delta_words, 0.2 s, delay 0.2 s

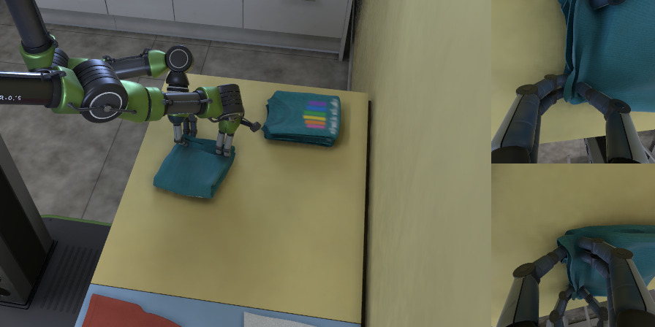R -52 1213 1049, -13 99 -9, -27 -12 -96, 14, tips 0 -16 145, 12 15 146, -12 15 146. L -165 1214 1083, 12 98 -13, -28 -9 -96, 8, tips 0 12 144, 12 -13 146, -12 -13 146. Base. Camera 1994, 0 77 63, 100 0 0

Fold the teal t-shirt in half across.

R left 1 down 4 near 2 tipaway 0 close 14t500525488i500480492m500480492 L down 3 tipaway 0 close 8t500478488i500519491m500520491 B500500500
